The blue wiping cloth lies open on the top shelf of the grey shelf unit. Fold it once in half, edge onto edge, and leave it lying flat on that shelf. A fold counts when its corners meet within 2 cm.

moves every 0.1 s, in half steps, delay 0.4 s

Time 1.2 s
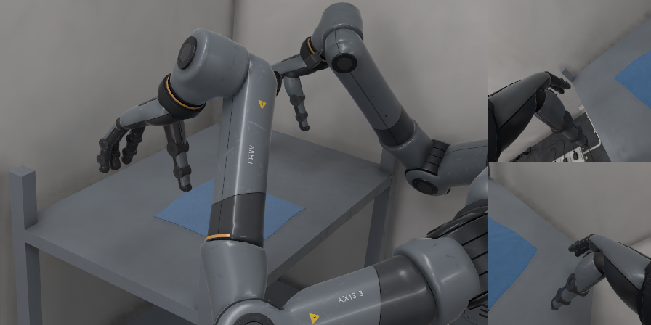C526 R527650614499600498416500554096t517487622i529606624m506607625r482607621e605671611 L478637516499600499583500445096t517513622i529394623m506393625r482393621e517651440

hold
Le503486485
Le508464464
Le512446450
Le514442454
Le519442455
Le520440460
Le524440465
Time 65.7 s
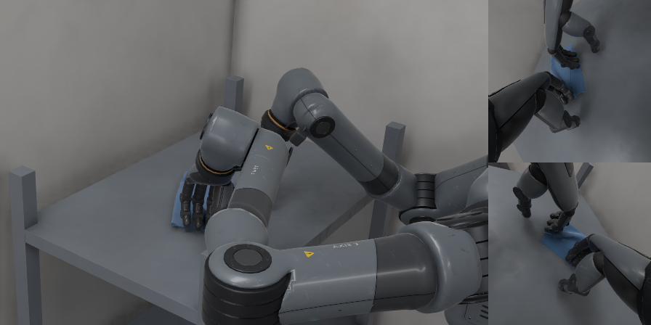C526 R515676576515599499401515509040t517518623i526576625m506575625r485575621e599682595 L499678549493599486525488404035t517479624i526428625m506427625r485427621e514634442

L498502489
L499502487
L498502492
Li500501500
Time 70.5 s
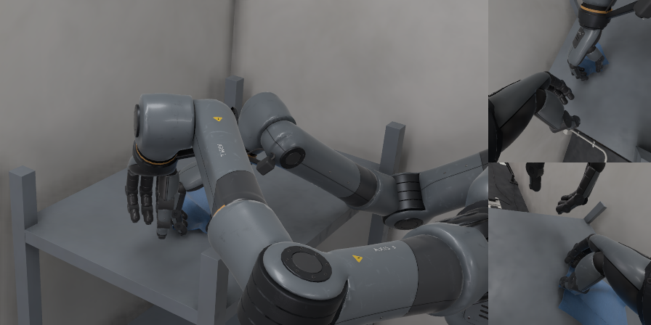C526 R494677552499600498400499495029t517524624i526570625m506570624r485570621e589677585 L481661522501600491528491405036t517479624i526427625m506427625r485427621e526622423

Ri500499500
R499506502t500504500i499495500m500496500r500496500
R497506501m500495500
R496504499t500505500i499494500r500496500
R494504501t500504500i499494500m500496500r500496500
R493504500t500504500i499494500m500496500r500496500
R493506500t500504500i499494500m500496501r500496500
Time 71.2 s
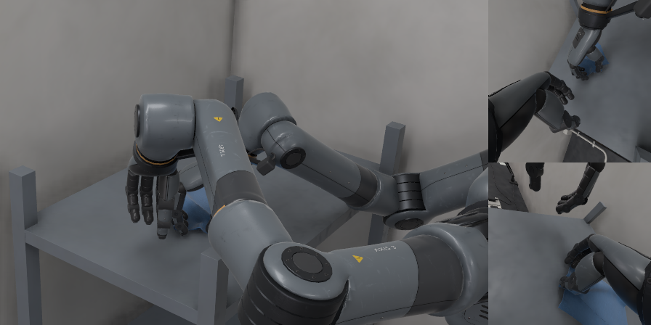C526 R494677552499600498400499495026t517525624i525567625m506568624r485569621e589677585 L481661522501600491528491405036t517479624i526427625m506427625r485427621e526622423

R494506501t500504500i499494500m500496501r500496500
R496504502t500504500i499494499m500496500r500496500
Rt500504500i499494499m500495500r500496500
Rt500504500i499494500m500496500r500496500
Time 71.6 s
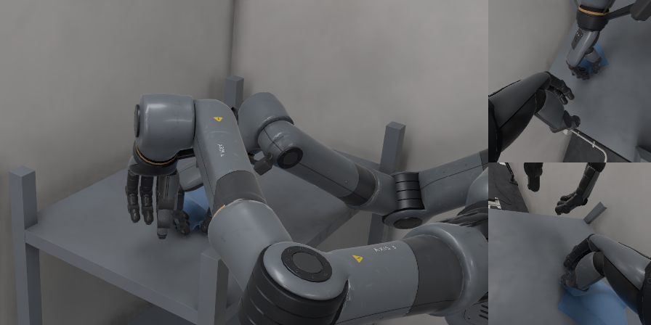C526 R492677552499600498400499495013t516530623i525559625m506561624r486563621e588676585 L481661522501600491528491405036t517479624i526427625m506427625r485427621e526622423

Rt500504500m500496500r500496500
Rt500505500i500495499m500496500r500496500
Rt500505500m500496501r500496500
Rt500505500m500496500r500496500
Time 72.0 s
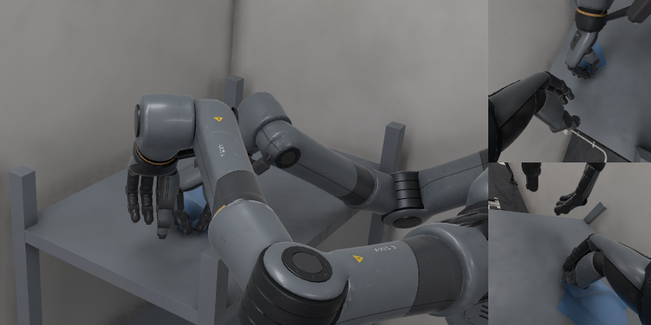C526 R492677552499600498400499495004t516534623i524553624m506556624r486559621e588676585 L481661522501600491528491405036t517479624i526427625m506427625r485427621e526622423

Rt501506500m500495500r500496500
Rt501508499r500495500
Rt501509499m500498500r500495500
R500504500t501511497i500496499m500497499
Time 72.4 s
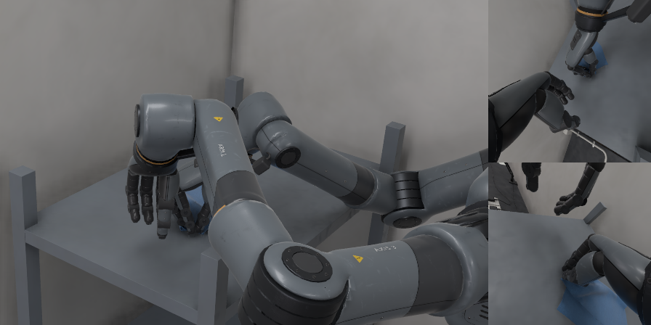C526 R492677552499600498400499495000t516537624i524548624m506551625r487554621e588676585 L481661522501600491528491405036t517479624i526427625m506427625r485427621e526622423

R500498500t502516495i499493498m500495498
R499490502t502519493i499491496m500494497
R498482503
R498476506499500497500
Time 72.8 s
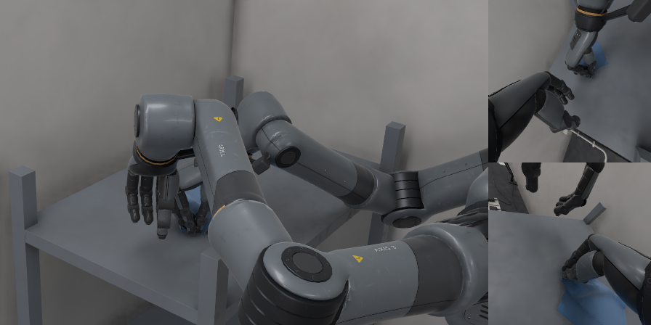C526 R492677552499600498400499495000t516538625i524549624m506550626r487548621e587676585 L481661522501600491528491405036t517479624i526427625m506427625r485427621e526622423

R498474506500500493500
R500476507501500488500
R503478507501500488500
R504486505501500491500
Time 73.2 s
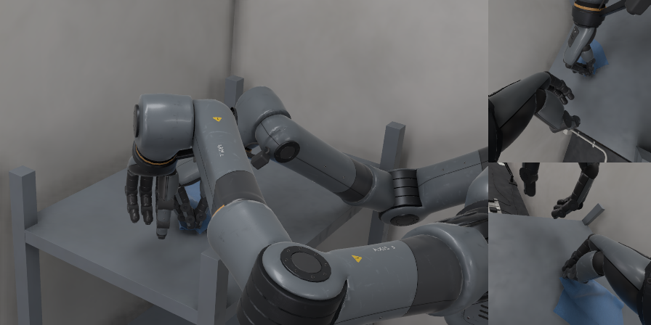C526 R491674552500600498400500495000t516539625i524547624m506550625r487548621e587675585 L481661522502600491528491405036t517479624i526427625m506427625r485427621e526622423

hold
hold
hold
R504500501500500493500
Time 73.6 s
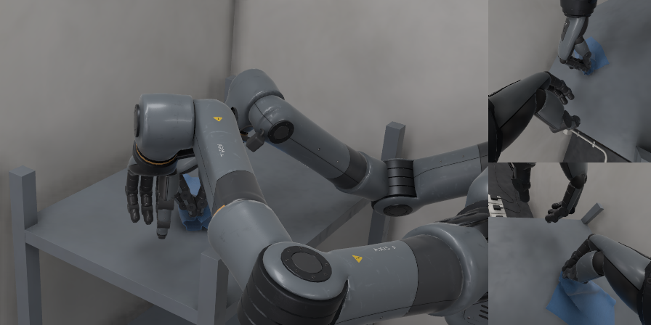C526 R492669554508600498400508495000t516539625i523547624m506550625r487548621e583669584 L481661522501600491528491405036t517479624i526427625m506427625r485427621e526622423

R512502501501500481500
R519508501501500474500
R522512500502500472500
R520514499501500477500
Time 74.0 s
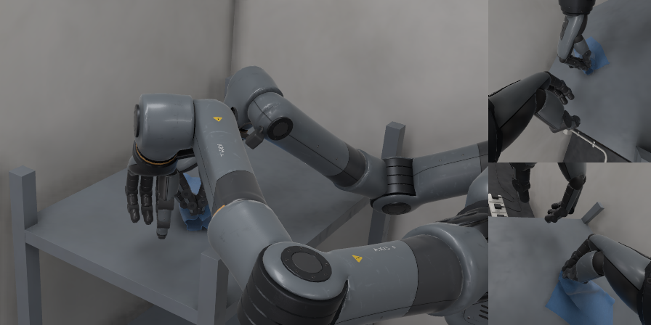C526 R492669554509600498401509495000t516539625i523547624m506550625r487548621e582669584 L481661522501600491528491405036t517479624i526427625m506427625r485427621e526622423

R520514499501500484500
R514514500501500498500
R507516500500500514500
R504514501499500526500
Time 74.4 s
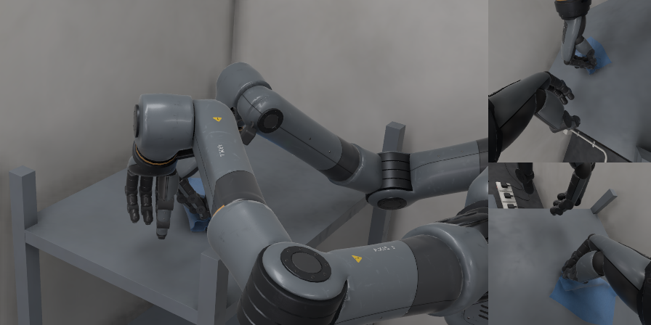C526 R497672554529596499404528495000t516539625i524547624m506550625r487548621e579665582 L481661522501600491528491405036t517479624i526427625m506427625r485427621e526622423

R503510499497500532500
R503506499497500532500
R503506499498500528500
R503502499498500520500
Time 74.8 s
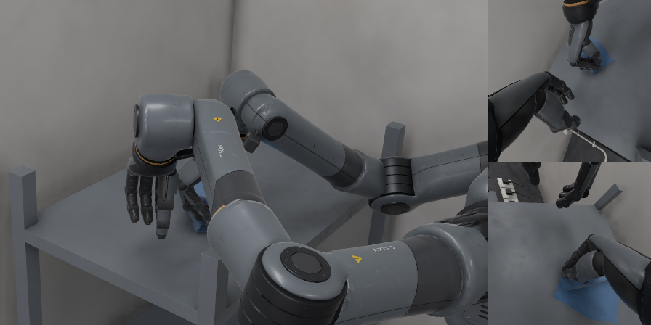C526 R499674554524597499403524495000t516539625i523547624m506550625r487548621e582668583 L481661522502600491528491405036t517479624i526427625m506427625r485427621e526622423

hold
hold
hold
R498504499501496498500
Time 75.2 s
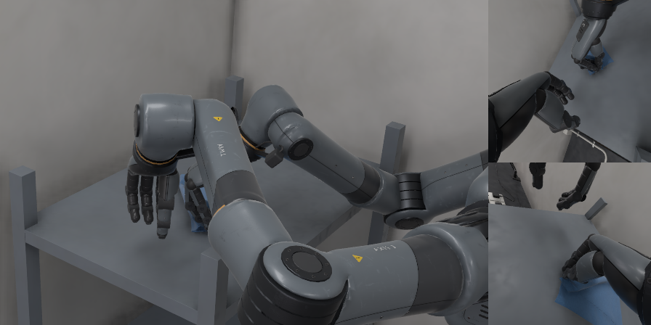C526 R499676554502600498400502495000t516539625i523547624m506550625r487548621e589677586 L481661522501600491528491404036t517479624i526427625m506427625r485427621e526622423

R500508500499490497500
R500510500499490497500
R502510501
R502510501
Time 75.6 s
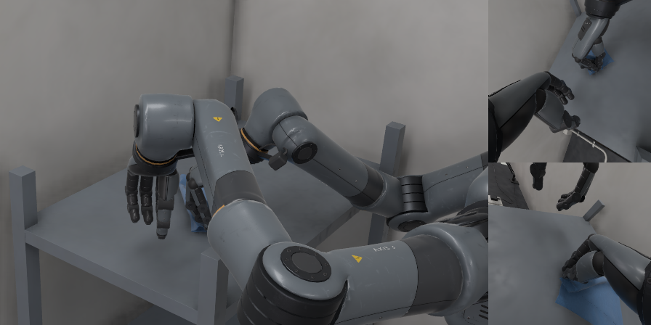C526 R498676553500600498400500494000t516539625i523547624m506550625r487548621e591679587 L481661522502600491528491405036t517479624i526427625m506427625r485427621e526622423

hold
R499508502
hold
hold
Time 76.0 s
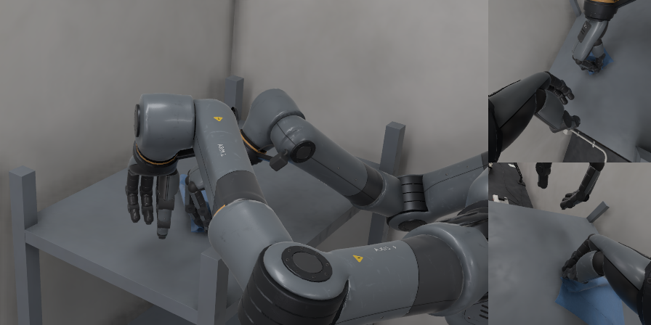C526 R499677553501600498401501489000t516539625i523547624m506550625r487548621e591679587 L481661522501600491528491405036t517479624i526427625m506427625r485427621e526622423

Ri499493497
Rt502510496i500501500m500501498r500506501
Rt501496499i501511502m500511500r499510500
Rt501488499i502519502m500513500r498521502
Rt501486499i502516501m500512500r499515501
Rt500486499i501513499m500514500r499509500
Rt500493500i501513499m500512500
Ri501509499m500510501r500501499
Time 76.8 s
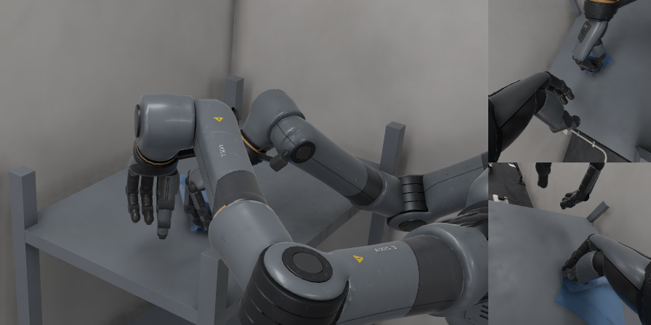C526 R499677553501600498401501490000t516538624i524551625m506555624r487554621e591679587 L481661522501600491528491405036t517479624i526427625m506427625r485427621e526622423

Rt500501501i501507499
Rt500503500i500501500m500505501r500498500
Rt500508499i500495500m500500501
Rt501512497i499492499m500498500
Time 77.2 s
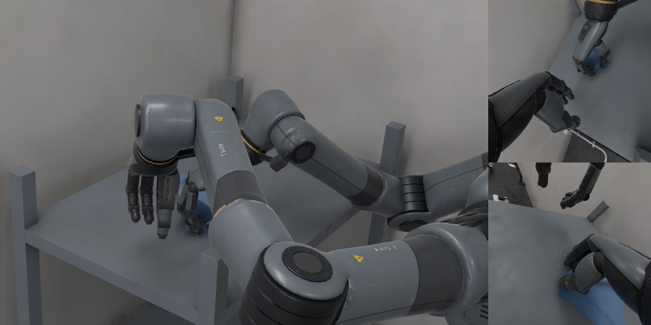C526 R499677554501600498401501490027t517525623i525567624m506569623r486567621e591679587 L481661522501600491528491404036t517479624i526427625m506427625r485427621e526622423

Rt501512497i499492499m500497500
hold
Ri500497500m500498500r500499500
Rt500501500r500498500
